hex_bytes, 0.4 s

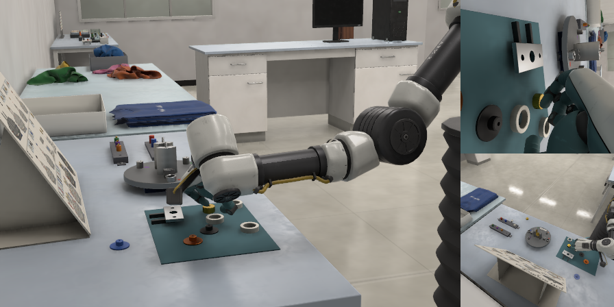R -32 383 1070, 43 81 41, -69 0 72, 22, tips 16 21 106, 16 73 107, 6 44 74, -10 40 66, -21 39 60. Base. Camera 407, -1 25 97, 100 2 0

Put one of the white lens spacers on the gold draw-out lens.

87D7FD8A7800800800C40800800800800800800800800800800800800800800800800800800
